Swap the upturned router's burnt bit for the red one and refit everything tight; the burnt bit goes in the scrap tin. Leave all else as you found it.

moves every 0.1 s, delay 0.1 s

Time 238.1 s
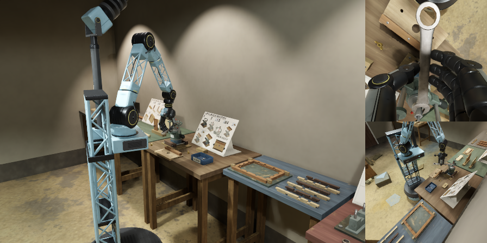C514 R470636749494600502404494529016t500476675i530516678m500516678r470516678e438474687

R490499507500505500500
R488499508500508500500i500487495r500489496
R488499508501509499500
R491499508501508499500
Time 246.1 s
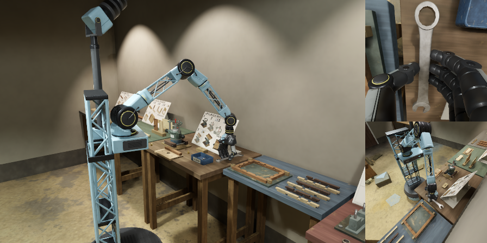C514 R580673692496600503439495579016t500476675i530515677m500516678r470516678e503518688

R499507501
R499504501
R500502501
hold
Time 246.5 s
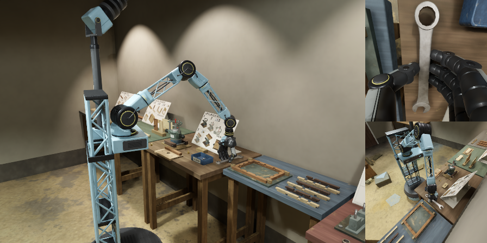C514 R580676692497600504439495579016t500476675i530515677m500516678r470516678e505520688

hold
R500502500t500511496i500495498m500495498r500494498
Rt500499500i500499500m500499500r500499500
Ri500501500m500501500r500501500
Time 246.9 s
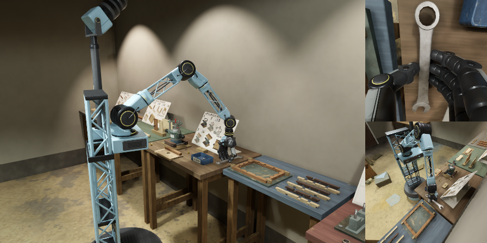C514 R580676692498600503439496579017t500476675i530516678m500516678r470516679e505521688

R500502500t500499500
Rt500499500m500500499r500500499
Rt500498500i500500499m500500499r500501499
Rt500495500i500503499m500503499r500503499
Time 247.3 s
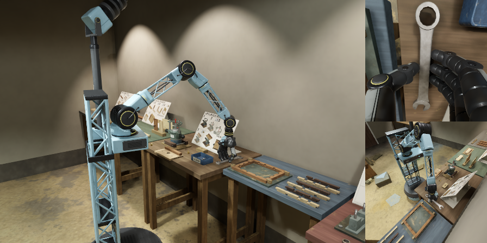C514 R580676692498600503439496579019t500475675i530517678m500518678r470518679e505520689

Rt500494501m500504500
Rt500493501
Rt500493501
R500499499
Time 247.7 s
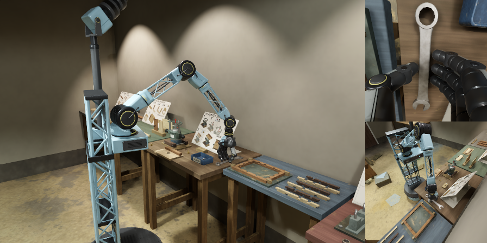C514 R579676692498600504439496579025t500472675i530520677m500521677r470521678e505520688

R500496499t500494501
R500491499t500497501
R500485500t500502501i500504501m500503501r500503501
R500478500t500504501m500504501r500504501
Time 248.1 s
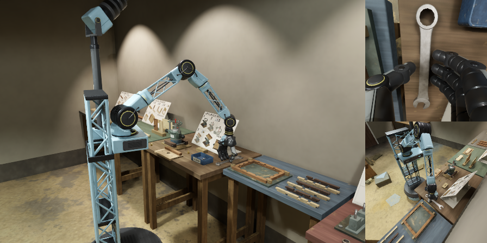C514 R579675692498600504439496579030t500467675i530521677m500521677r470521678e504519688

R500472500t500505500r500503500
R500474500t500504500e489486501
Ri500501500
hold
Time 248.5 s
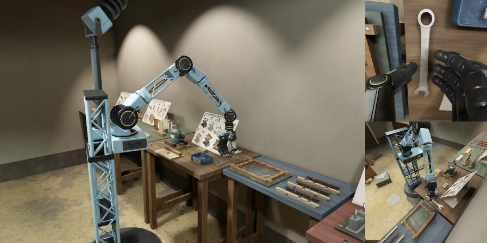C514 R579664692498600504439496579029t500472676i530524678m500525678r470524678e500513687

R500501500
hold
hold
hold
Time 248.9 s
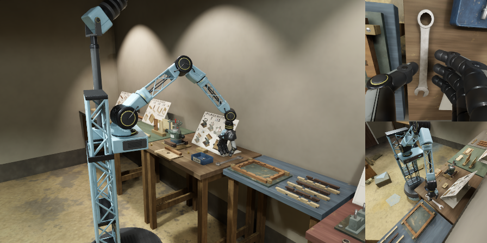C514 R579664692498600504439495579028t500473676i530525678m500525678r470524678e500513688

R477499508500490500500t500497500i500504500m500504500r500504500
R453497517500481500500t500493500i500507500m500507500r500507500
R438496523499476499500t500490500i500510500m500510500r500510500
R438496523499475499500t500489500i500511500m500511500r500511500e469473506
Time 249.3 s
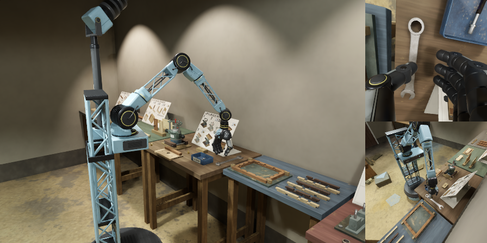C514 R568664696497600503427496568037t500469676i530529678m500529678r470529678e496509687

R440497522499475500500t500489500i500511500m500511500r500511500e470476505
R440496521500475500500t500488500i500511500m500511500r500511500e471478503
R440496521500475500500t500488500i500511500m500511500r500512500e472479503
R440497521499475500500t500488500i500512500m500512500r500512500e474480502
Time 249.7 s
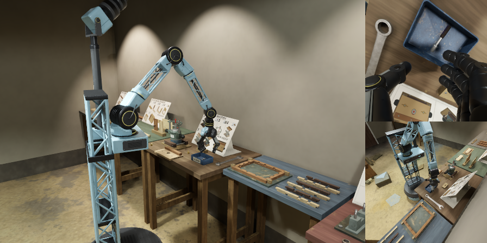C514 R544662704498600502408498539063t500456676i530543678m500543678r470542678e484498689

R439497523499476500500t500488500i500512500m500512500r500512500e478481497
R440497522500476500500t500487500i500512500m500512500r500511500e481483493
R440497522500475500500t500487500i500511500m500511500r500511500e481485494
R440498521500475500500t500487500i500511500m500511500r500511500e481488497
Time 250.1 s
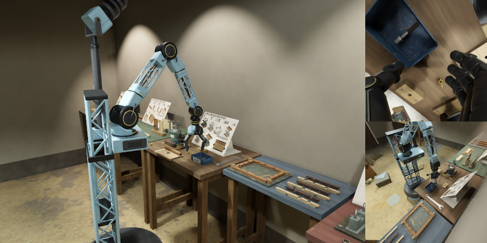C514 R519661713499600501400499505092t500442676i530557678m500557679r470557678e474490688

R440501522500476500500t500488500i500511500m500511500r500512500e482491502
R441504522500476500500t500487500i500511500m500511500r500512500e483495508
R441508521500476500500t500488499i500511499m500511499r500511499e485499512
R441510521500476500500t500489499i500511499m500511499r500511499
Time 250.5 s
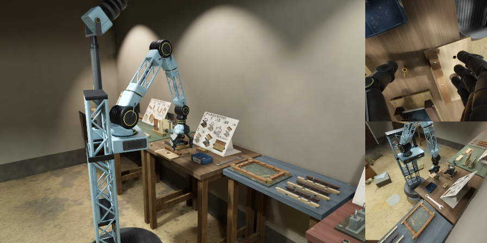C514 R495662722500600500404500471120t500427677i530571678m500571679r470572679e466486689

R441511521500476500500t500491500i500510500m500510500r500509500
R445511520501477500500t500493500m500506500r500506500
R464507513501485501500t500495500
R485503504t500498500
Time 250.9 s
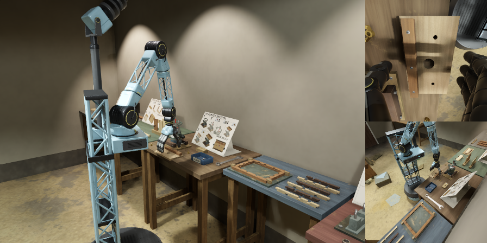C514 R472667730501600500419501442142t500417676i530583678m500582678r470582678e457487698

hold
hold
R501499501500500500500
hold
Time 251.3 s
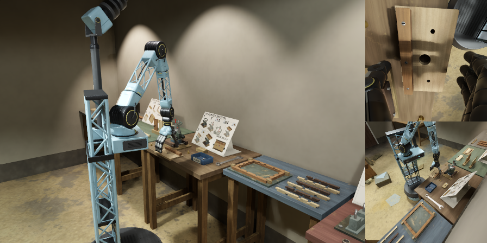C514 R471667730500600501420500440143t500415676i530583678m500582678r470582678e456487699

hold
R501510499t500504500i500497500m500497500r500496500
R502520499t500505500i500495500m500495500r500495500
R502524500t500505500r500495500
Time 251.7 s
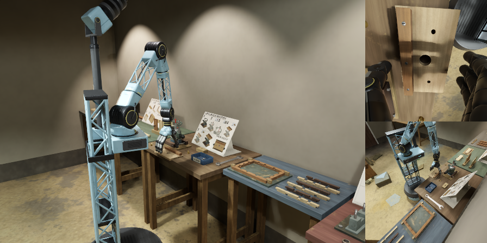C514 R471669730500600500420500440139t500417676i530581678m500580678r470580678e457488699

R502519500i500496500m500496500r500495500
R501513500t500502500i500496500m500496500r500495500
R500509499t500502500i500496500m500496500r500495500
Rt500503500i500496500m500496500r500495500
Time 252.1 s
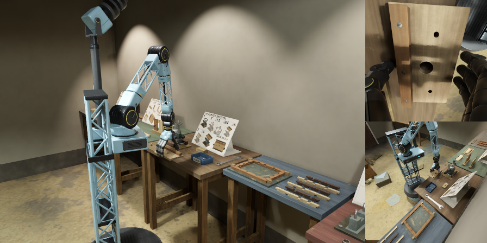C514 R472676731500600500420500440130t500421676i530575678m500575678r470573678e460494705

Rt500503500i500496500m500496500r500495500
Rt500504500i500496500m500496500r500499500
Rt500504500i500496500m500496500r500501500
Ri500495500m500500499
Rt500503500i500498500m500498500r500497500
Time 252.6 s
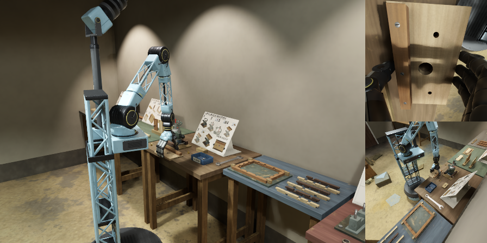C514 R472677730500600501420500440122t500425676i530571678m500571678r470571678e461495706

Rt500513502i500494501m500493501r500491501
Rt500523502i500489502m500487502r500486502
R500500500t500525502i500487502m500486502
Rt500526501i500485501m500485501r500485501
hold
R500499500
R500496500
R500491500
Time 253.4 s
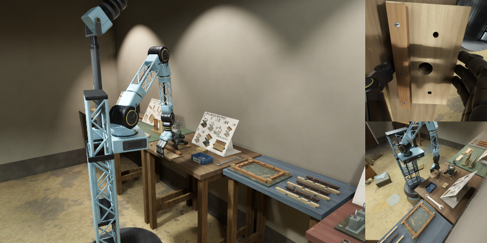C514 R472677730500600501420500440118t500427677i530568678m500568678r470568678e461495706

R500485500
R498477504
R494465511e478476481
R489455521e470472478
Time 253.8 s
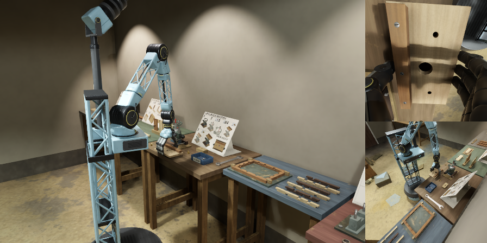C514 R471670731500600501420500440118t500427677i530568678m500568678r470568678e459491702

R484449530
R482449535
R482448537
R486448537
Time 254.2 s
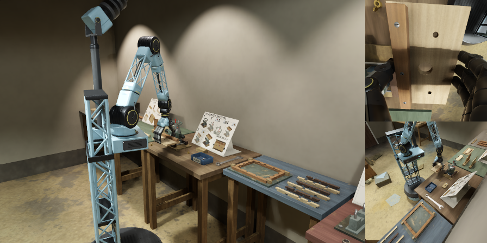C514 R465650743500600501420500440118t500427677i530568678m500568678r470568678e446480693

R494447538
R502447539e485490486
R507447539
R510448539
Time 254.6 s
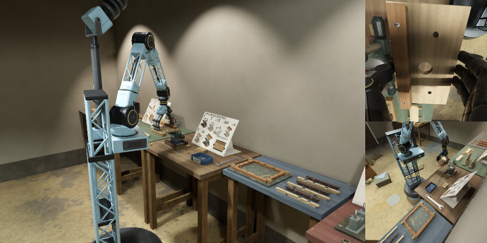C514 R463629758500600500420500440118t500427677i530568678m500568678r470568678e438474686

R514450539500501500500
R524460540
R538476540
R545495536e521519527
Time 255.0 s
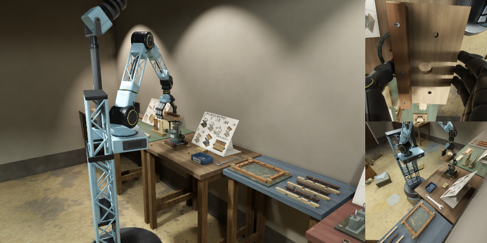C514 R468612772500600500419500441118t500427677i530568678m500568678r470568678e438473685

R542510530
R527515519
R513513509
R503507501
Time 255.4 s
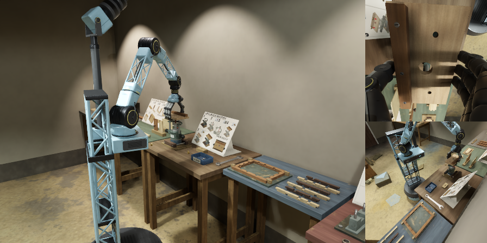C514 R484614785500600499419499441118t500427677i530568678m500568678r470568678e446481695

R499503499
hold
hold
hold
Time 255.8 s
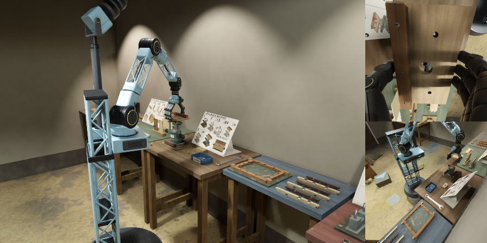C514 R484616785500600500419500441118t500427677i530568678m500568678r470568678e447482696

hold
hold
R500501500500499500500
R499503500
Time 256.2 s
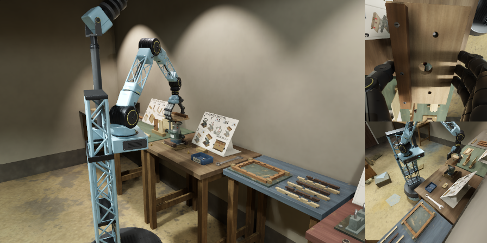C514 R484616785500600500419500441118t500427677i530568678m500568678r470568678e447482696

R499505500500499500500
R500505499
R500507499
R500510499
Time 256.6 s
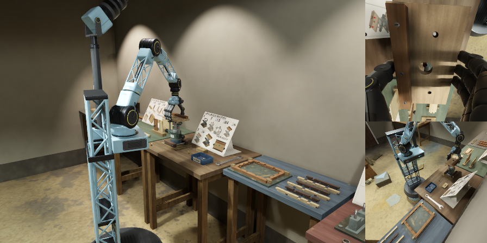C514 R484618785500600500420500440118t500427677i530568678m500568678r470568678e448483697

R500512500
R500512500
R500510499
R500507499
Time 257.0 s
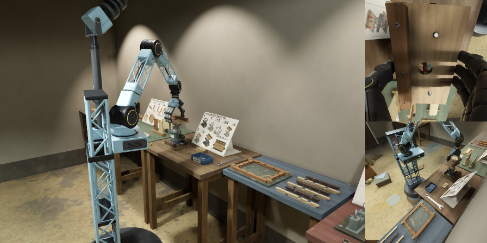C514 R484623785500600500420500440118t500427677i530568678m500568678r470568678e449484699

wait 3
R500499500
R500500500t500522501i500494501r500494501
Rt500517502i500498501m500491502r500498501
Rt500501503i500515499m500503503r500521498
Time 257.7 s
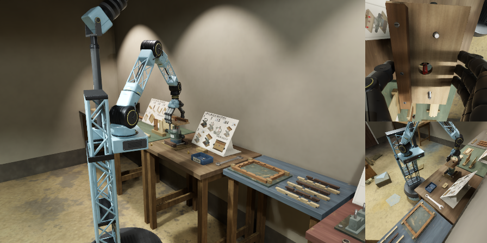C514 R484625785500600500420500440118t500427677i530569678m500568678r470568678e449485700

Rt500490502i500543487m500513502r500532494
Rt500481499i500548482m500515500r500547481
Rt500486499i500531485m500513499r500531485
Ri500514490m500510498r500519488
